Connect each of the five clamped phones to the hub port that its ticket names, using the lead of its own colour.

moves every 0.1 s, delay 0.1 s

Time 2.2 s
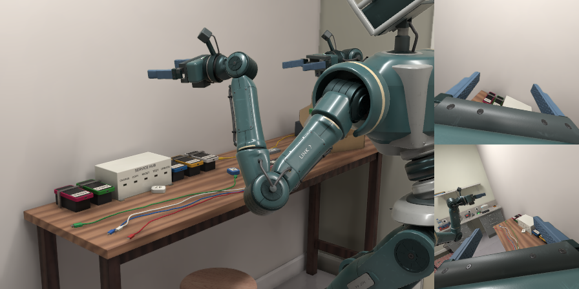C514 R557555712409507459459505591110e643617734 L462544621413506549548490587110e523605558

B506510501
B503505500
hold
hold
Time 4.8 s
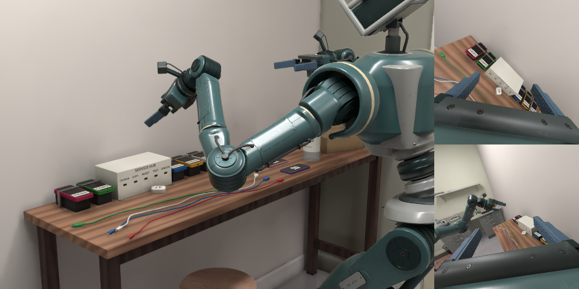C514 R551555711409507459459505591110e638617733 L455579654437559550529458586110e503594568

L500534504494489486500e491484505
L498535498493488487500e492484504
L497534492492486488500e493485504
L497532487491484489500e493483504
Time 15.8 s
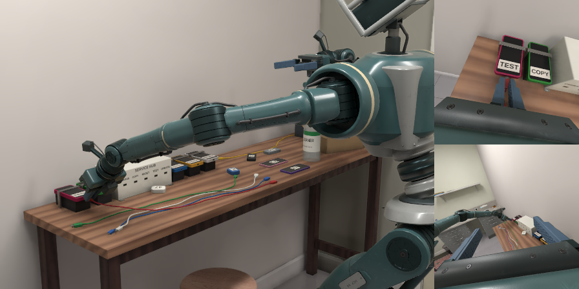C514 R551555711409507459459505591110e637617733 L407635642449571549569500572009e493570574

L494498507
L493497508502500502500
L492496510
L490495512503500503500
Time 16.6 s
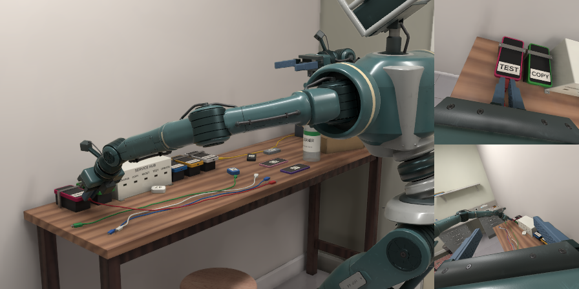C514 R552555711409507459459504591110e637617733 L406635642449571549569499572009e493571577

L500499501501500501500e499495499
L503503497500500500500e499497498
L502500496500500500500
L502499498
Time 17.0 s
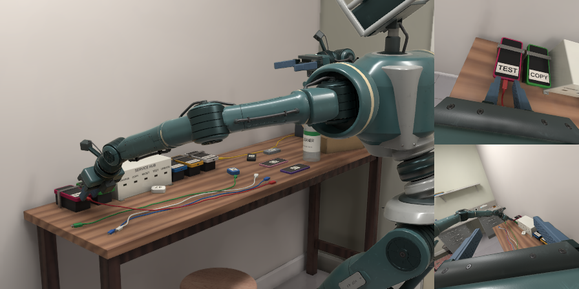C514 R551555711409507459459505591110e637617733 L406634643449571549569499572026e492570577

L503497500
L505492499
L508488499500501500500
L515486502500506500500
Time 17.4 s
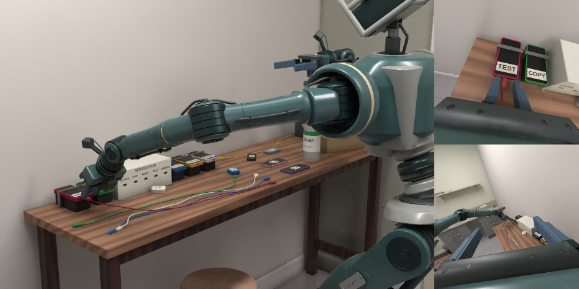C514 R551555711409507459459505591110e637617733 L408632642449571549569499572026e493569574

L522485506500512500500
L529486510500516500500
L534488513500518500500
L539491516500518500500
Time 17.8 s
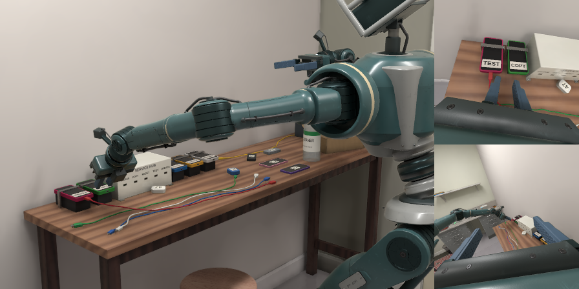C514 R551555711409507459459505591110e637617733 L419626645460571558582500557026e495566567

L543492518501517500500
L546494520501517500500
L547496521500516499500
L547497522500515499500
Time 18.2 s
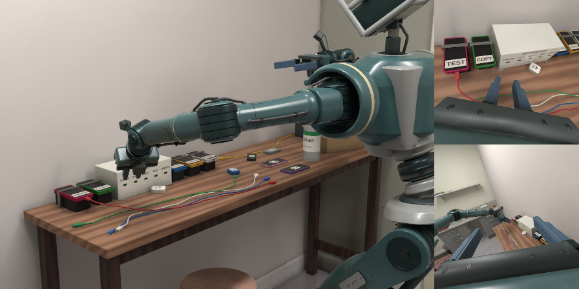C514 R551555711409507459459505591110e637617733 L438623653476571567594500534026e498566561

L548498523500515500500
L548500522500515500500e499497501
L547500522500515499500
L548500524501515499500
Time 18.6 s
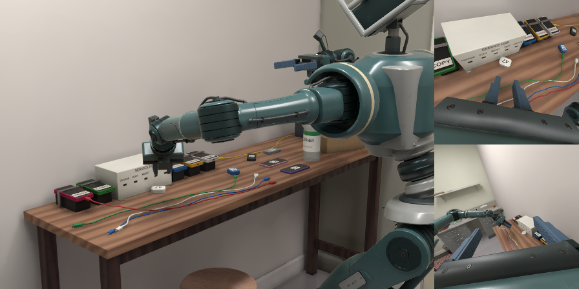C514 R551555711409507459459505591110e637617733 L459622663491571570599500512026e498565560

L548502523500514500500
L548503523500514500500
L547504523500514499500
L547504523500515499500
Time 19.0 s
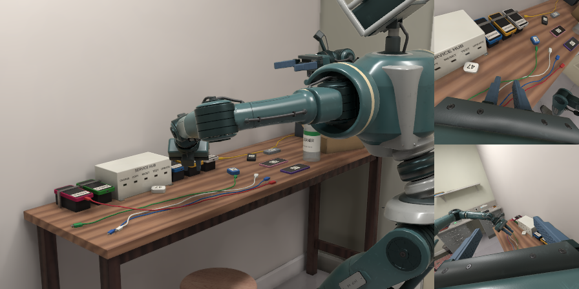C514 R551555711409507459459505591110e637617733 L481624673507571570599500490026e497566564

L547505523500515500500e491501522
L547506523501515500500
L545506522501515500500
L545508522500516500500
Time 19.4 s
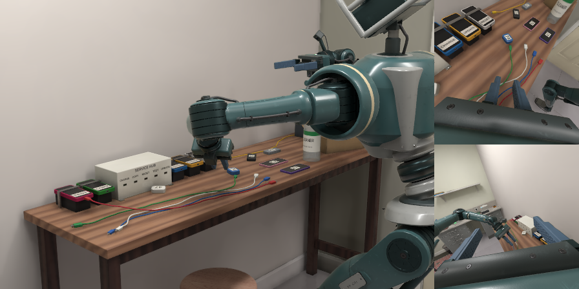C514 R551555711409507459459505591110e637617734 L502626684523571567595500468026e493567573

L544509522500516500500
L542510521500516499500
L539511519500517499500
L533512517501517500500
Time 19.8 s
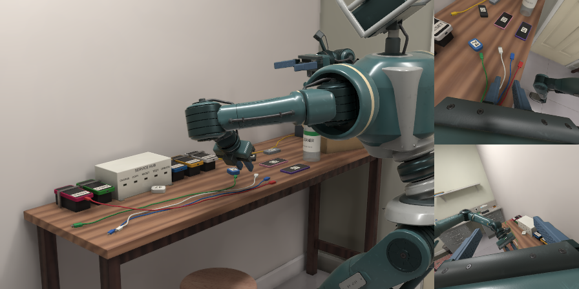C514 R551555711409507459459505591110e637617734 L521630693539571559584500445026e491571587

L530513515501518500500
L522512511500516500500
L516512507500514500500
L509509504500511500500e503506515
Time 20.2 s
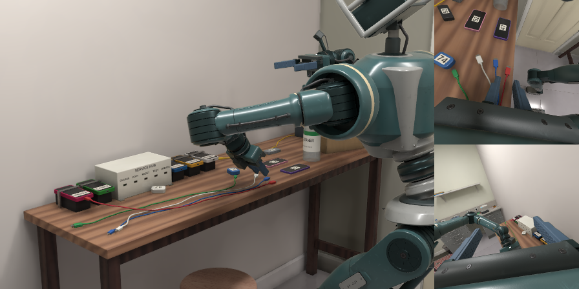C514 R551555711409507459459505591110e637617734 L533636699552571547567500426026e491577600

L504506502500507500500
L501503501500503500500
hold
hold
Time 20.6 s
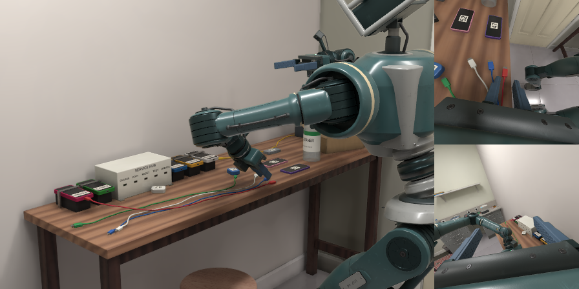C514 R551555711409507459459505591110e637617733 L535638700557571542559500419026e492580605

hold
hold
hold
L499500500
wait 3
L505501504500499500500
L510503509500497500500
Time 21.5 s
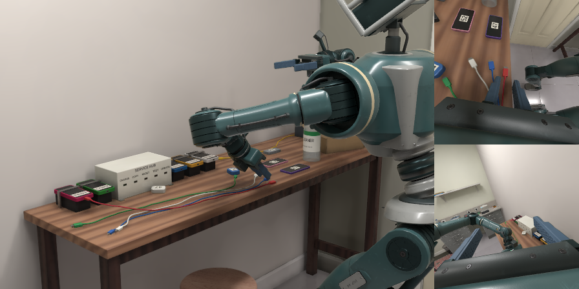C514 R551555711409507459459505591110e637617733 L535638700557571542560500420026e492580605

L514507513500495500500
L515511514500493500500
L510512509500494500500
L504512504
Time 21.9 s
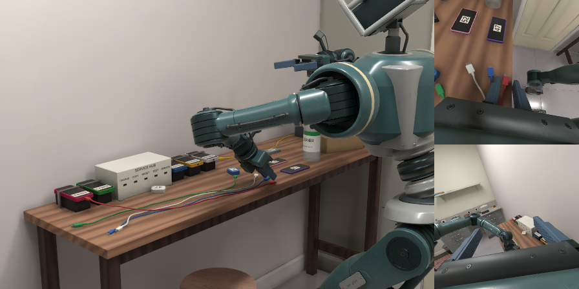C514 R551555711409507459459505591110e637617733 L540641705554571546565500424026e493581610

L501509501
L500505500
L500502500
L500501500
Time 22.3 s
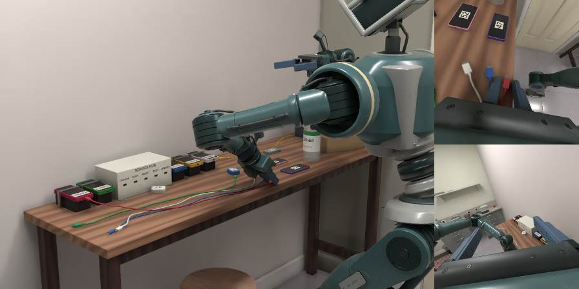C514 R551555711409507459459505591110e637617733 L541645706552571547567500426026e494582611

L500501500500500500474
hold
hold
hold
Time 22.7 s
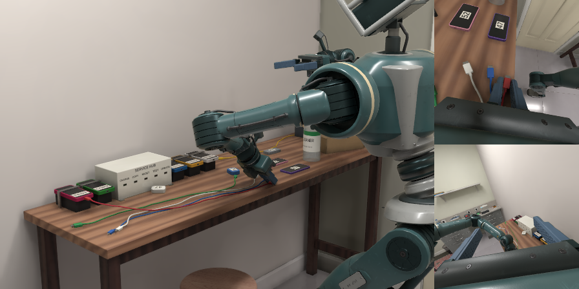C514 R551555711409507459459505591110e637617733 L541645706552571548567501426014e494582611

hold
hold
L498493501
L494485503500498500500
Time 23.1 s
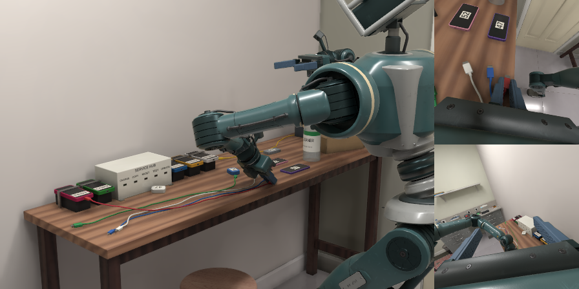C514 R551555711409507459459505591110e637617733 L541645706552571547567500426013e494582611

L489480504500493500500
L485480503500488500500
L480481502500484500500e494477490
L476481501500482500500
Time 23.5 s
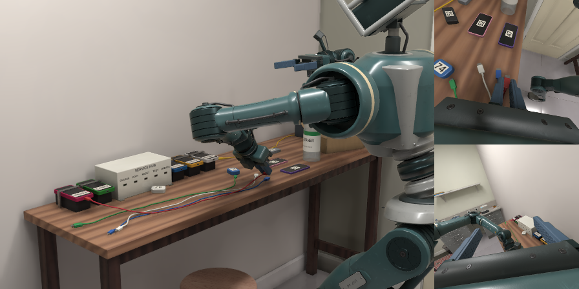C514 R551555711409507459459505591110e637617733 L535637707546571554576500435013e492577609

L472483499500482500500
L469486496500482500500
L467489494499483500500
L465491493499482500500
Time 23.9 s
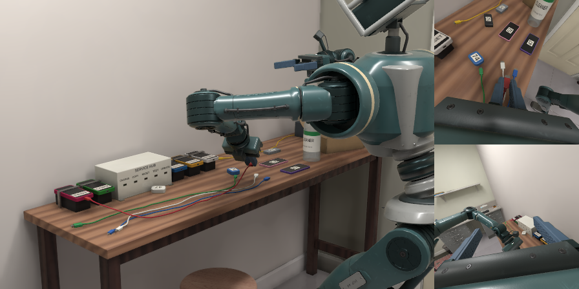C514 R551555711409507459459505591110e637617733 L523629706529570565591500459013e490568602

L464494491500482500500
L463495489500482500500
L461497488500482500500e500494482
Re497501502 L461498487500482500500e501497483
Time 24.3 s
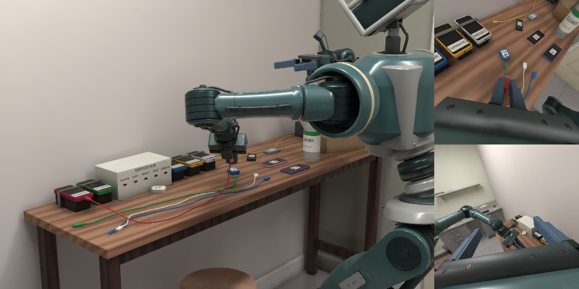C514 R551555711409507459459505591110e637617733 L506626702511570570599500485013e490564594

L461500486500482500500
L460502484499482500500
L461504484499482501500
L463504485500483501500
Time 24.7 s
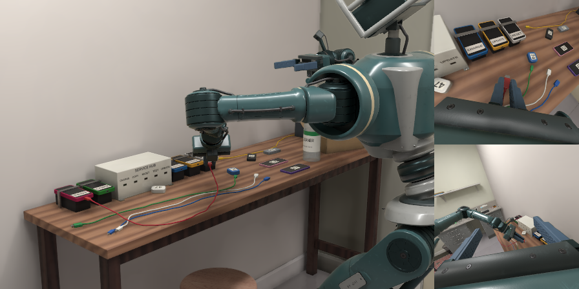C514 R551555711409507459459505591110e637617734 L489627695492571570599500512013e490564586

L463505485500482500500
L465506486500482500500e502505493
L466507486500482500500e501503498
L469507488500482500500
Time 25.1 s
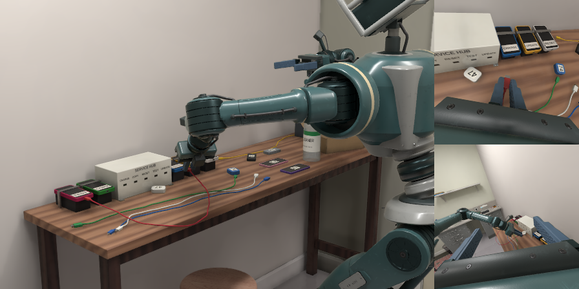C514 R551555711409507459459505591110e637617733 L472629689473570565592500539013e491567582

L471509491500482500500
L474508495500483501500
L477507498499483501500
L482506501500485500500
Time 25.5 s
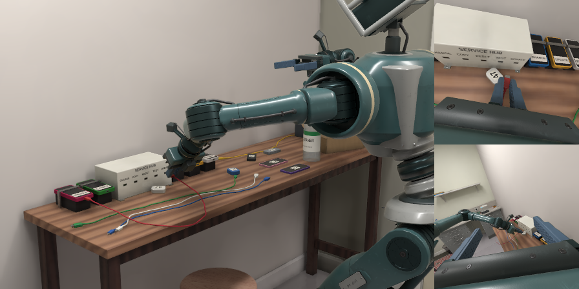C514 R551555711409507459459505591110e637617733 L460633686456570556578500562013e491570583

L487505503500490500500
L491504504500494500500
hold
L499501501
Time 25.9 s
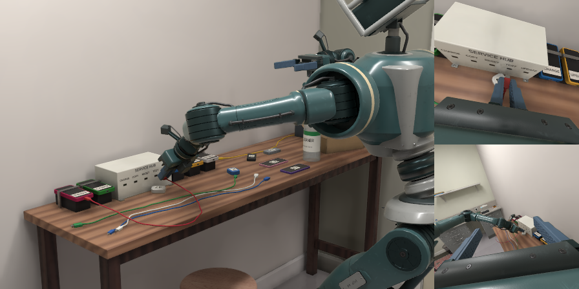C514 R551555711409507459459505591110e637617733 L455635687449571549569499573013e491573589

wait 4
L501500500
hold
hold
L500500500
hold
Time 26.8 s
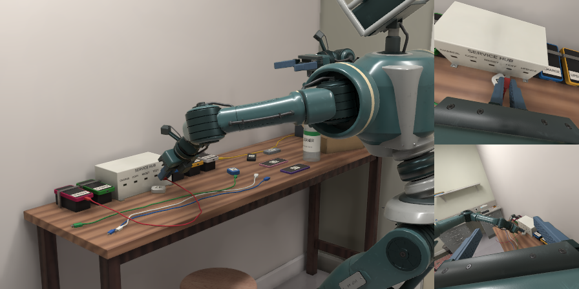C514 R551555711409507459459505591110e637617733 L455635687449571549569499572013e491573589

hold
L498500503500499500500
L495499506500498500500
L494499506500498500500
L495499506
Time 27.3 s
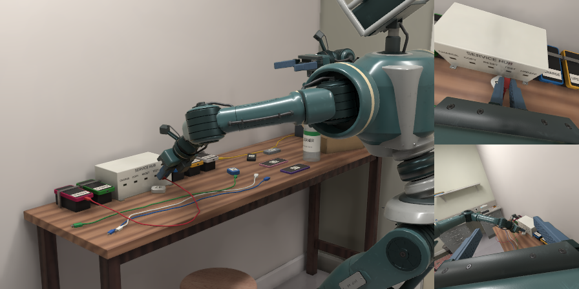C514 R551555711409507459459505591110e637617733 L453635689448571548568499574013e491574590

L495500505500500501500
L494499505
L494499505501500501500
L492499506
